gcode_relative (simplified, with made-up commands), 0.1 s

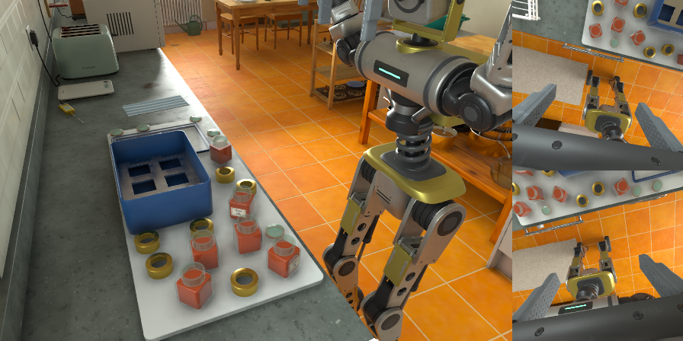R 319 -125 480, 0 0 -100, 0 -100 0, 110. L 370 163 480, 0 0 -100, 0 -100 0, 110. Base. Camera 741 689 615, -32 -77 -54, -92 39 -1

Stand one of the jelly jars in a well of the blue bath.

M100 (base) 21.6 0.6 1.0
